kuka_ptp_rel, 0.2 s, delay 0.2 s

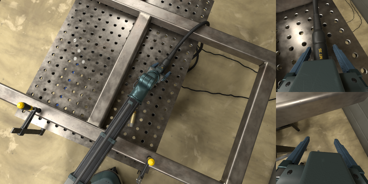R joints -18 25 30 0 -53 0, 622 13 933, 57 18 -80, 31 -95 0, 80. L joints 34 186 175 4 -50 -6, 818 670 941, 56 31 -76, 49 -87 0, 71. Torso joints 635. Camera 547 374 2110, 8 19 -98, 92 -38 0

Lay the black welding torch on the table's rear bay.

L: GRIP(79.7)
